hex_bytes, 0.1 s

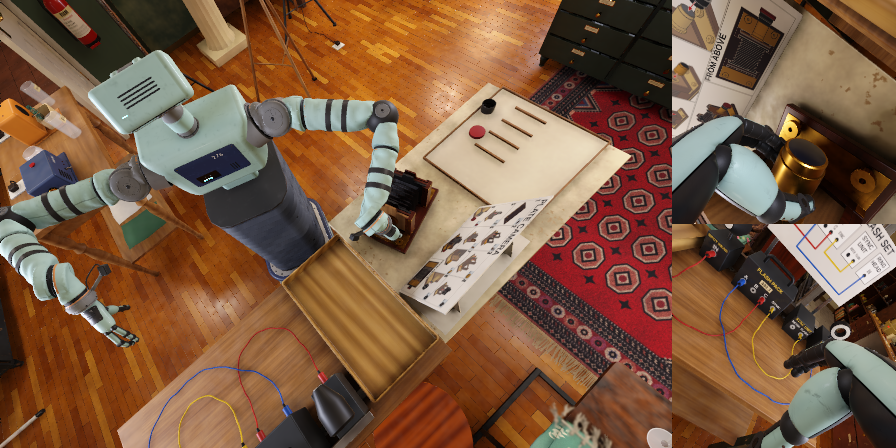R -710 717 85, 0 100 0, 51 0 -86, 81, tips 13 -10 103, 18 89 104, 3 90 105. L -19 933 397, -17 79 60, -75 -50 44, 39, tips 13 -13 104, 20 -65 105, 6 -65 105. Base. Camera 1037, -18 89 41, 98 20 0

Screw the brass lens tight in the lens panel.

8008008008008008000008008008008008008008008008007FC7FC80265B8008C0B3F8047E07FE800800800800800800800800800
